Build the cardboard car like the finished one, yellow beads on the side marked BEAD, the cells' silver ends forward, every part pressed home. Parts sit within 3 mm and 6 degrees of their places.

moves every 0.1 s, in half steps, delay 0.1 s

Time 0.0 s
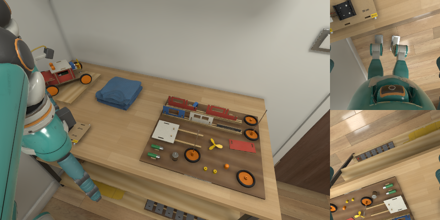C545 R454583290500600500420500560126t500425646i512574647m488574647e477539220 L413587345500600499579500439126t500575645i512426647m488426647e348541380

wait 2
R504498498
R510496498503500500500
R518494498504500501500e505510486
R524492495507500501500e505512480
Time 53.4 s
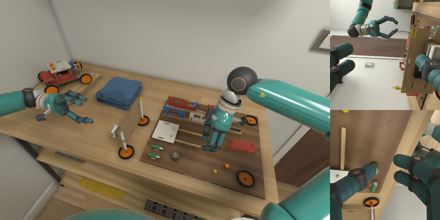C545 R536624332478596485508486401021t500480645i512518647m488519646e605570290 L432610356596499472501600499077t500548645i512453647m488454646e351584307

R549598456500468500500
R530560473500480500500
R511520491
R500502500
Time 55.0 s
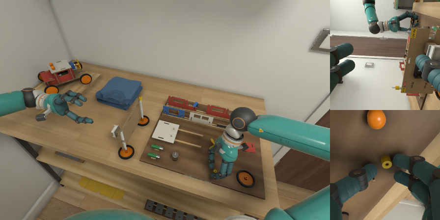C545 R546650323482596480529486405019t500482645i512517647m488518646e608575284 L432610356596499472501600499077t500548645i512453647m488454646e351584307

R501506496499500499500t500504501i500495500m500496501
Rt500504501i500500499m500496501
Rt500504500i500500499m500495500
Rt500505500i500501500m500494500
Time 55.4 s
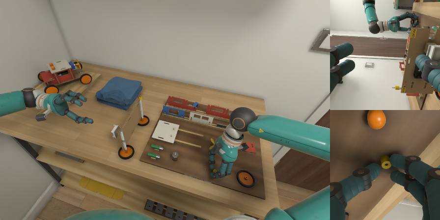C545 R546650323482597481529487405010t500486645i512514647m488513647e608575284 L432610356596499472501600499077t500548645i512453647m488454646e351584307

Rt500505500m500494499
Rm500494500
Rt500499500i500499499m500499499
Rt500502499i500496499m500498499
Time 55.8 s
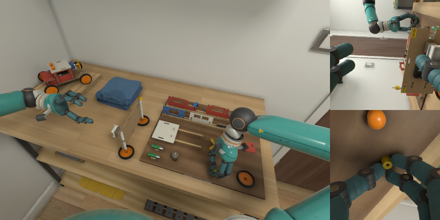C545 R546650323482597481529486405003t500491645i512515647m488507647e608575284 L432610356596499472501600499077t500548645i512453647m488454646e351584307

Rt500504498i500495498m500498498
Rm500498499
hold
hold
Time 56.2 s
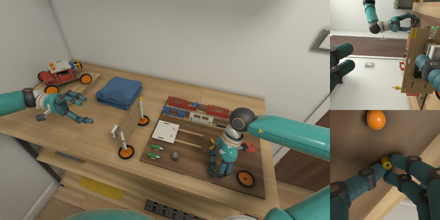C545 R546650323482597481529486405000t500492644i512514646m488505645e608575284 L432610356596499472501600499077t500548645i512453647m488454646e351584307

R499482499
R496460499500502500500
R483442503500506500500t500502499
R469432507500508500500t500501500i500497500m500501501
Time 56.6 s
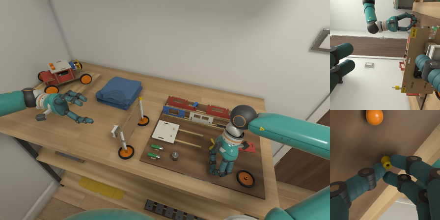C545 R546646323482597481528486405000t500492644i512514646m488504645e608574283 L432610356596499472501600499077t500548645i512453647m488454646e351584307

R452416513500512500500
R441402516499516501500i500497499
R431396518499518501500e468470549
R426402518500518500500
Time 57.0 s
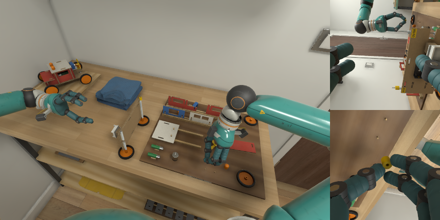C545 R536628325481597482520486403001t500492645i512514647m488505646e606571288 L432610356596499472501600499077t500548645i512453647m488454646e351584307

R412422522500522500500
R398444525499528501500
R386470528499530501500
R381492529500530500500e419474575
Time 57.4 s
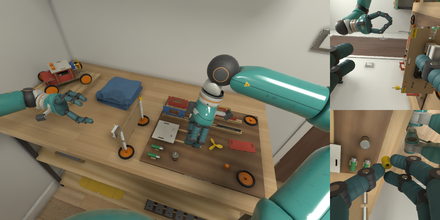C545 R517611330478597485503486401001t500491645i512514647m488505646e595564303 L432610356596499472501600499077t500548645i512453647m488454646e351584307

R378500529500532500500e413474570
R379500530500534500500e409478563
R378502531501532501500t500503499i500496499m500499499e402480556
R378502531501532501500t500504499m500498499e400480546
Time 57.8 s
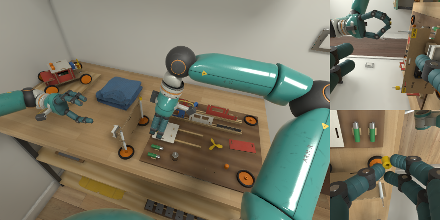C545 R491610337476597490479485403001t500491645i512514647m488505646e576559319 L432610356596499472501600500077t500548645i512453647m488454646e351584307

R379500530501532501500
R388500527501530501500t500504498i500495498
R430500517500520503500i500494498m500498500
R478500507
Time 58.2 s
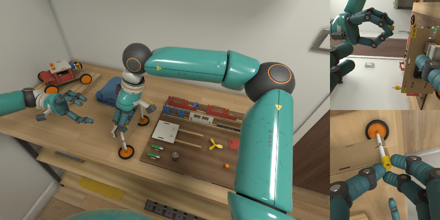C545 R465610343475597496458486410000t500493645i512514647m488504645e553555328 L432610356596499472501600499077t500548645i512453647m488454646e351584307

Rt500503499i500495499m500499500
R503500500t500501500i500496499m500501500
hold
R502504504493500496500t500502499
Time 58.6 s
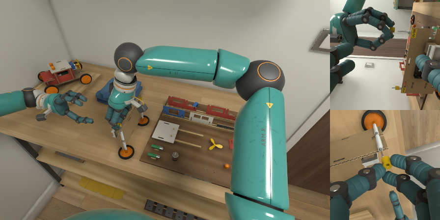C545 R462610344474596497455485412000t500492645i512514647m488504646e550555328 L432610356596499472501600499077t500548645i512453647m488454646e351584307

R505510507487500493500
R503512506490500493500
R500510503
R500508500
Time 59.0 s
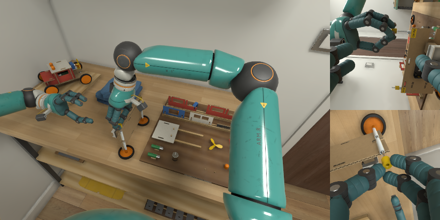C545 R463612345477597491454481413000t500492645i512514647m488504646e548557329 L432610356596499472501600499077t500548645i512453647m488454646e351584307

R500508500
hold
R500502500
hold
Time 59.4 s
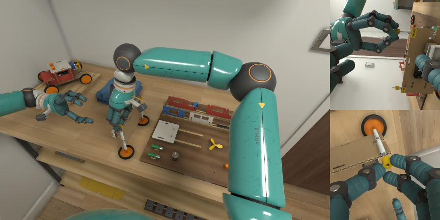C545 R463613345478597491454481413000t500492645i512514647m488504646e548557330 L432610356596499472501600499077t500548645i512453647m488454646e351584307

hold
R500508500
R500518500
R500522500
R500518500i500497499
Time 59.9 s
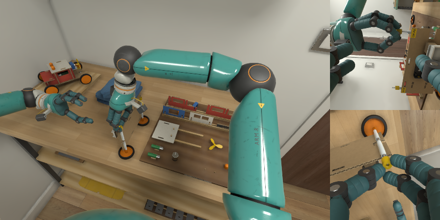C545 R463615345478597491454481413000t500492645i512514647m488504646e548558330 L432610356596499472501600499077t500548645i512453647m488454646e351584307

R500512500t500501500i500499500
Rt500499500i500501500m500501500
Rt500498500i500502500m500503500
Rt500496500i500503500m500504500
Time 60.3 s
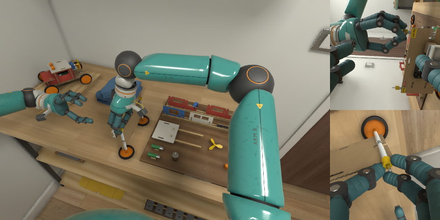C545 R463618345477597491454481413001t500491645i512515647m488505646e548559331 L432610356596499472501600499077t500548645i512453647m488454646e351584307

Rt500495500i500504500m500505500
Rt500494500m500508501
Rt500495500i500500499m500507501
Ri500497499m500505501
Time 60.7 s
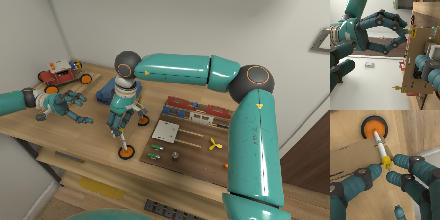C545 R463618345478597491454481413011t500486645i512519647m488510646e548559331 L432610356596499472501600499077t500548645i512453647m488454646e351584307

Rm500503500
Rm500502500
hold
hold
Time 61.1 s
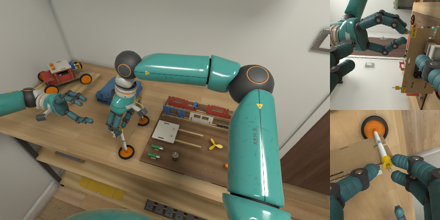C545 R463618345478597491454481413016t500483645i512516646m488515646e548559331 L432610356596499472501600499077t500548645i512453647m488454646e351584307

R507466498500498500500 L544472497500486500500
R518440495500496500500t500495500i500505500m500505500 L587442491499470501500
R553462487501490499500t500487500i500513500m500513500 L604428485500464503500
R591508478504484496500t500479500i500521500m500521500 L597436486500466503500
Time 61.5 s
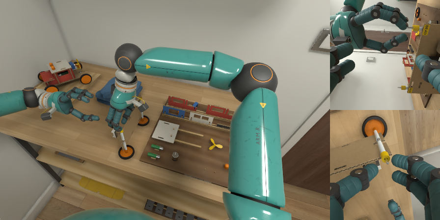C545 R464611344478597491455481412018t500482645i512517646m488517646e550557329 L441604356598499482500600499077t500548645i512453647m488454646e349581303

R611532475505480494500t500475500i500525500m500525500e594508470 L561460493499478501500
R612536473505478494500t500480500i500520500m500521500 L521486498500492500500
R611536472503478494500 L500498500
R612534473503478494500i500506500
